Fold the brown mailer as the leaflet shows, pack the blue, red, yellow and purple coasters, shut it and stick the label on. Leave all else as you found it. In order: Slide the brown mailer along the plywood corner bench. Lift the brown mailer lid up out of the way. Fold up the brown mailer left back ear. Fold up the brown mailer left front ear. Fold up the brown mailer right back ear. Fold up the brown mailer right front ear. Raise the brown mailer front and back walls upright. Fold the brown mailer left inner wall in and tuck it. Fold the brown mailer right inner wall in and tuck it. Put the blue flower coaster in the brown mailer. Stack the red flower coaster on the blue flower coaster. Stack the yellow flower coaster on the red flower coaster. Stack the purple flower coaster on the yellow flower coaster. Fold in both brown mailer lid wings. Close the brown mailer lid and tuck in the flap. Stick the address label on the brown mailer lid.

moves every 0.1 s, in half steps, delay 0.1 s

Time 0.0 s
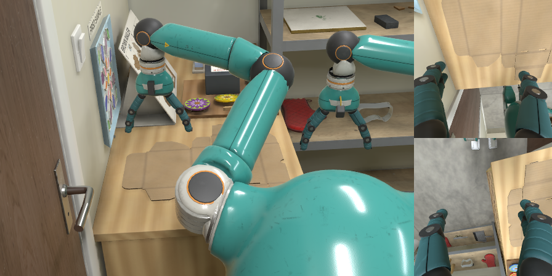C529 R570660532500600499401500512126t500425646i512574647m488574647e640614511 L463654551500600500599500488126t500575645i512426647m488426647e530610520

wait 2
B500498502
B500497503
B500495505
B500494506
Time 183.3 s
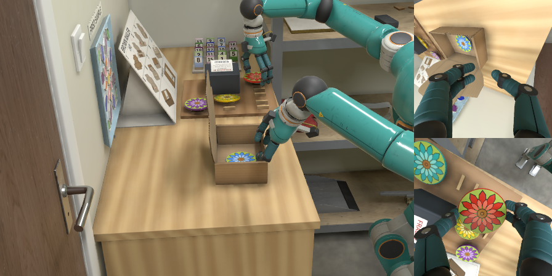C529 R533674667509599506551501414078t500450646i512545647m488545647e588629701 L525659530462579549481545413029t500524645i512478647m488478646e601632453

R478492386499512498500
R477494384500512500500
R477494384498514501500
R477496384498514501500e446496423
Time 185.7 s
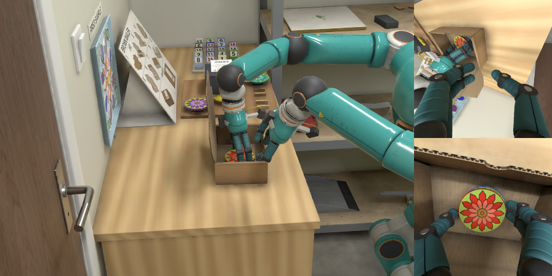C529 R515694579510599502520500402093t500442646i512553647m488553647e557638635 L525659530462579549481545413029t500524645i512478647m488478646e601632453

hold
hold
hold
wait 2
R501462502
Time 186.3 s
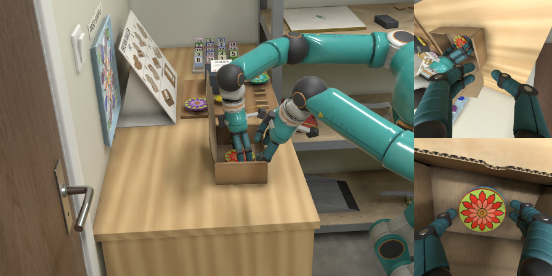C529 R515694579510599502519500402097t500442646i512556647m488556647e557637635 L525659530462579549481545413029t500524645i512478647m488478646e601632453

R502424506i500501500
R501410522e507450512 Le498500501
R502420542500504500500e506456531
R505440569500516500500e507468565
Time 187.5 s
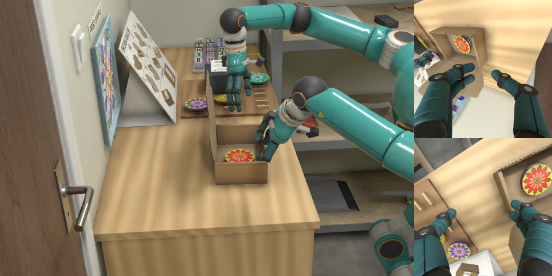C529 R519670626510599492451498413097t500442646i512557647m488556647e570625680 L525659530462579549481545413029t500524645i512478647m488478646e601632453

R489500578498570497500
R487500572498572497500
R487502572499574498500
R487504575499572498500
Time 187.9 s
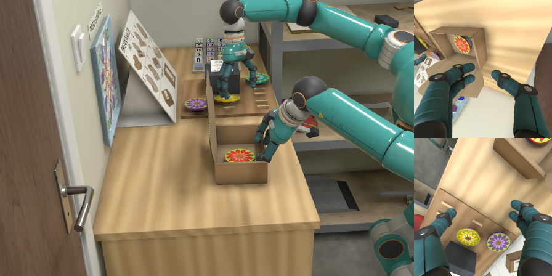C529 R517670643506599487413499451097t500442646i512557647m488556647e577625690 L525659530462579549481545413029t500524645i512478647m488478646e601633453

R485506579499566498500
R481514585499558498500e527502529
R477522593499550498500e524502525
R477528598499542498500
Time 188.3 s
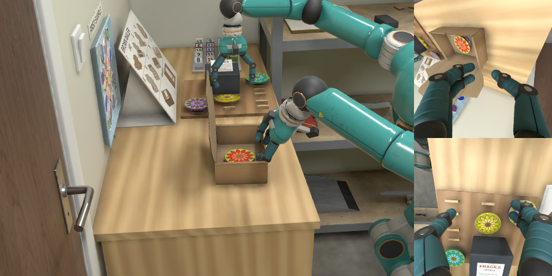C529 R513673661500599485400500497097t500442646i512557647m488556647e583626696 L525659530462579549481545413029t500524645i512478647m488478646e601632453

R476530594500536500500
R485520559500522500500
hold
hold
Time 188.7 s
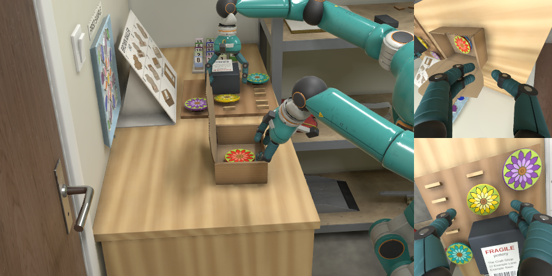C529 R510678677498599484402501519097t500442646i512557647m488556647e585628698 L525659530462579549481545413029t500524645i512478647m488478646e601632453

hold
hold
hold
R498536491502500496500
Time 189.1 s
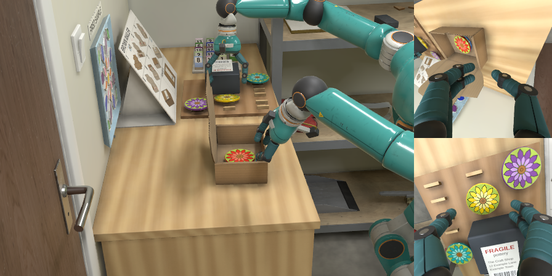C529 R510677677497599484402500518097t500442646i512557647m488556647e585628698 L525659530462579549481545413029t500524645i512478647m488478646e601632453

R498570484504500495500
R498572484502498496500
R500552490500500497500
R501528494
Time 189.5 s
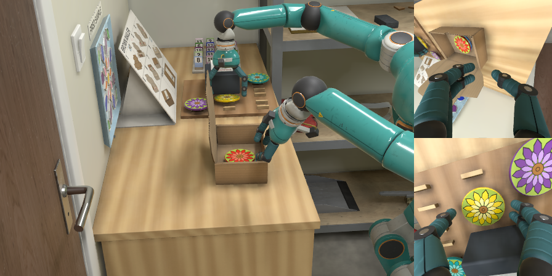C529 R510691674501599486402503518098t500442646i512557647m488556647e582633697 L525659530462579549481545413029t500524645i512478647m488478646e601632453

hold
Rm500501500
Rt500505500i500497500m500496500
Rt500512500i500489500m500488500
Ri500489500
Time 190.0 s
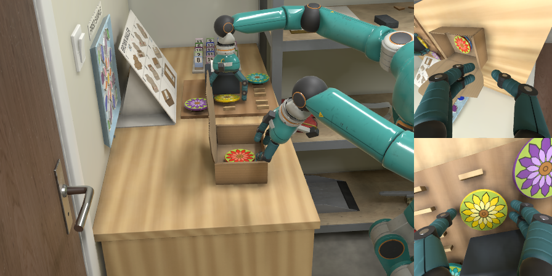C529 R510692674501599486402503518090t500446646i512554647m488553647e582634697 L525659530462579549481545413029t500524645i512478647m488478646e601632453

Rt500508500i500489500m500488500
Rt500493500i500489500m500501500
Rt500499500i500498500m500496500
Rt500508500i500496500m500492500
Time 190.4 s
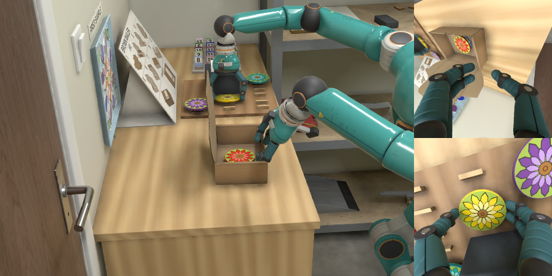C529 R510692674501599486402503518082t500447646i512545647m488548647e582634697 L525659530462579549481545413029t500524645i512478647m488478646e601632453

Rt500517500i500496500m500489500
R500498500i500494500
R500488500t500518499i500488499m500485499
R500474497i500487499e500486497
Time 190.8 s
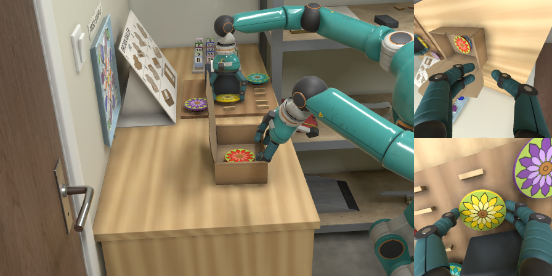C529 R510691674501599486402504518079t500451646i512546647m488547647e582634697 L525659530462579549481545413029t500524645i512478647m488478646e601632453

R500454493e504476495
R501444492
R501460494
hold
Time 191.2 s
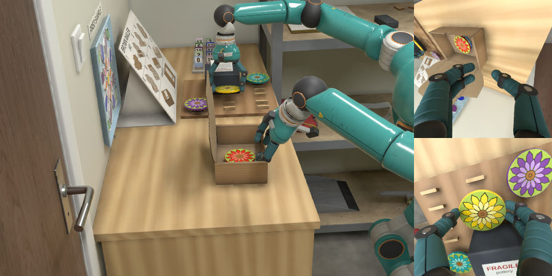C529 R510682673501599486402503519078t500451646i512545647m488547647e582629696 L525659530462579549481545413029t500524645i512478647m488478646e600633453

hold
hold
R507476462502472503500
R513456425504442505500
R517460407506430505500
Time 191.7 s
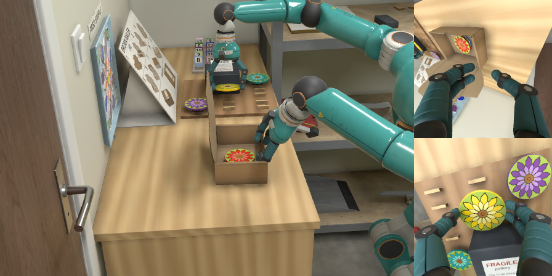C529 R510680670501599487401503510078t500451646i512545647m488547647e582629695 L525659530462579549481545413029t500524645i512478647m488478646e600633453

R519476403506428505500
R519486400505428506500e475488467
R520490397505426506500e474488462
R519494393505426504500e469492453
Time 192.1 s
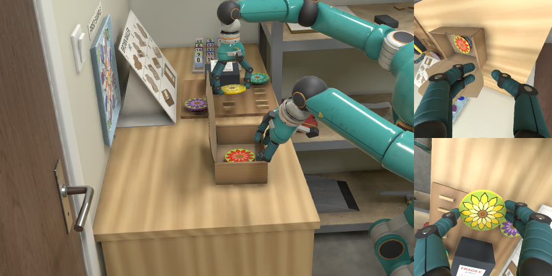C529 R514673645503600493413499451078t500451646i512545647m488547647e575625687 L525659530462579549481545413029t500524645i512478647m488478646e600632453

R516498389505430504500e465494444
R512500388504436505500
R508500388504444505500
R504500389502456503500
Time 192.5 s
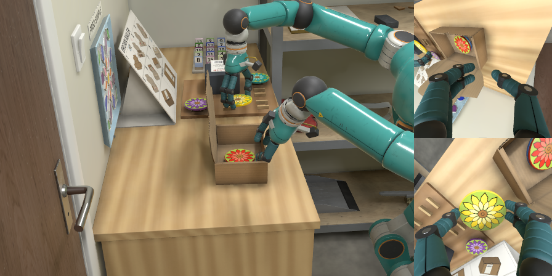C529 R517673621502600498449499414078t500451646i512545647m488547647e567625673 L525659530462579549481545413029t500524645i512478647m488478646e600632453

R498502388501466502500
R495504388501474502500e474500409
R496508390500480503500e477496404
R495522398500486503500e485508414
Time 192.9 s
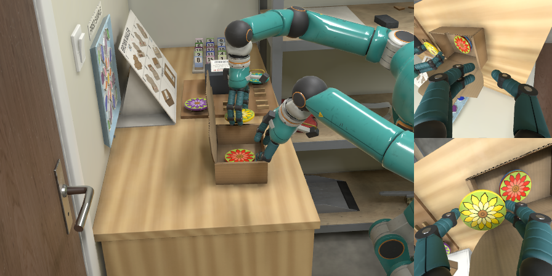C529 R516674596501600500472500404078t500451646i512545647m488547647e560625653 L525659530462579549481545413029t500524645i512478647m488478646e600632453

R496538412500490503500e486520422
R497558440e489528446
R498568464e492530473
R499564486
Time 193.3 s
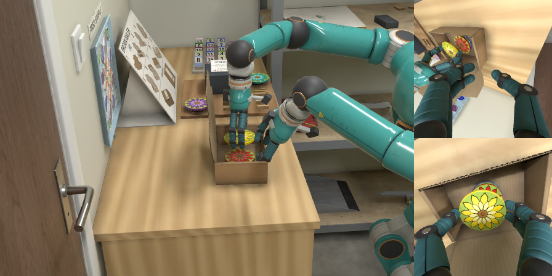C529 R515684580500600500478500402078t500451646i512545647m488547647e558631640 L525659530463579549481545413029t500524645i512478647m488478646e600633453

R500546497500500500500t500513499i500491499m500488499
R501524502t500504500i500497500m500496500
R500508500t500499500i500501500m500501500
Rt500498500i500502500m500503500
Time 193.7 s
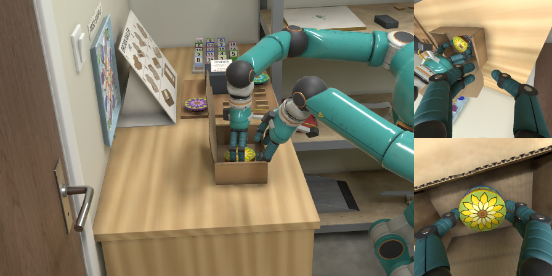C529 R515692579500600500478500402080t500449646i512545647m488547646e558634640 L525659530462579549481545413029t500524645i512478647m488478646e600633453

R500500500t500497500i500504500m500504500
Rt500496500i500505500m500504500
Rt500493500i500509500m500508500
Rt500495500m500506500
hold
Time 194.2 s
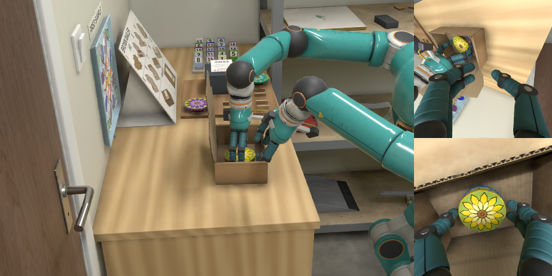C529 R515692578500600500478500402093t500443646i512553647m488554647e558634640 L525659530462579549481545413029t500524645i512478647m488478646e600633453

hold
Rt500501500
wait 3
R500460503
R500424510t500499500i500501500m500501500
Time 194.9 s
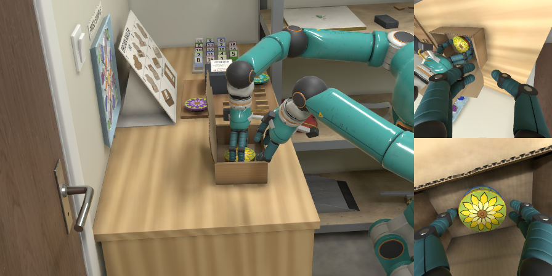C529 R516692579500600500478500402096t500443646i512556647m488556647e558633640 L525659530462579549481545413029t500524645i512478647m488478646e600633453

R503414530500498503500
R503428553501496504500
R499448581501496504500e513468570
R498470600501496504500e517476585
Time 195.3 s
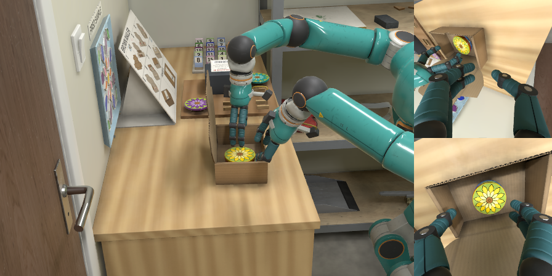C529 R516674587497600500480500402097t500442646i512556647m488557647e560625650 L525659530462579549481545413029t500524645i512478647m488478646e601633453

R495486609501496504500
R493496613501496504500
R489500611501496504500
R484500611502496506500
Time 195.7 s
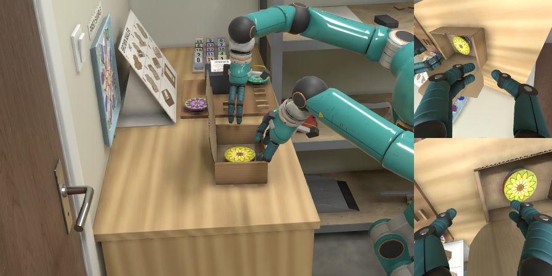C529 R515671611494600500483499401097t500442646i512556647m488557647e566624671 L525659530462579549481545413029t500524645i512478647m488478646e601633453

R469502604504496505500e527500555
R456504597502496503500
R442506592501496504500
R433508591502496506500
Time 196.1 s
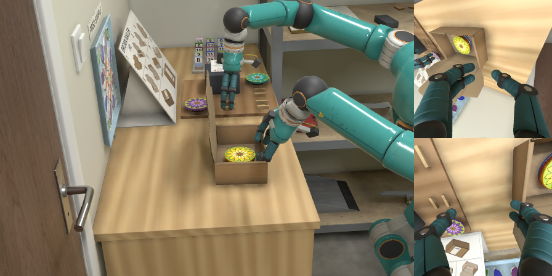C529 R507672634490600501486500401097t500442646i512556647m488557647e571626680 L525659530462579549481545413029t500524645i512478647m488478646e601632453

R429510589502498506500
R429512585501498504500
R431514575
R435516567
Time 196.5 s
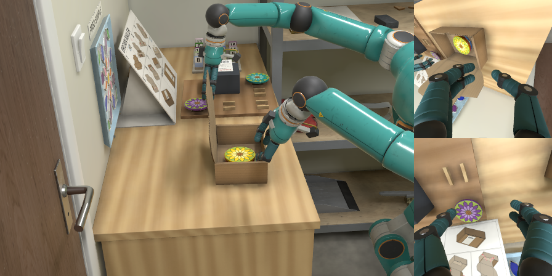C529 R492674654487599501488500401097t500442646i512556647m488557647e568629677 L525659530462579549481545413029t500524645i512478647m488478646e601632453

R452514549
R479506521
R494500502
hold
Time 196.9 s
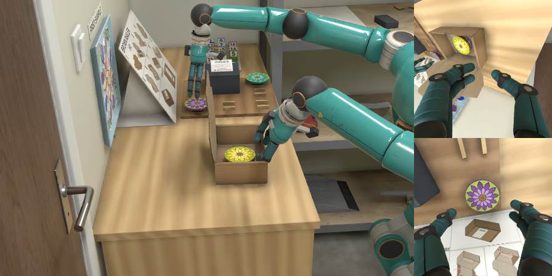C529 R484677663487599501488500401097t500442646i512556647m488557647e565630671 L525659530462579549481545413029t500524645i512478647m488478646e601632453

R499500498
R498520501
R499552506498500494500
R499570506498500491500e488528487
